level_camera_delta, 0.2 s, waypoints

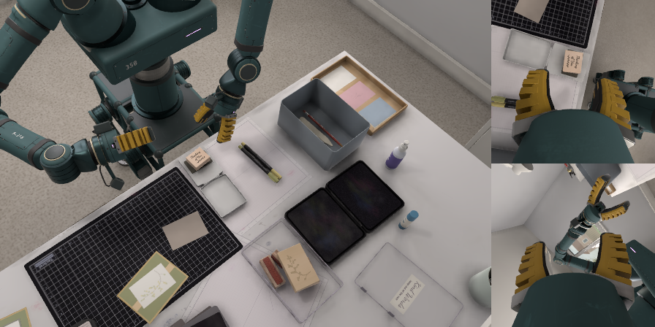R -190 795 523, 91 0 41, -24 82 52, 67. L -54 915 625, -41 81 -42, -70 1 71, 62. Camera 1037, 4 87 49, 100 -4 0

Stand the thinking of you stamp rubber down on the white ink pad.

R500500500500500500499 L506490507500500500499
